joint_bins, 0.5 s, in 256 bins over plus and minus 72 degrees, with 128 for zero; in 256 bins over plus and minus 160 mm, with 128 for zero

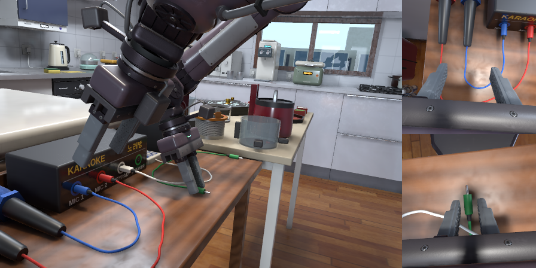R joints 47 -9 -26 4 -58 -63 -106, 423 -56 16, -43 2 -90, 4 100 0, 24. L joints -7 35 -22 111 -25 -60 60, 463 203 156, 50 -1 -87, -2 -100 0, 60. Torso joints 865. Base. Camera 196 529 283, 35 -91 -23, -93 -37 7

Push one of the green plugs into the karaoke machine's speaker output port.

128 128 127 128 126 129 130 0 128 128 128 128 128 128 128 140 128 128 128 128
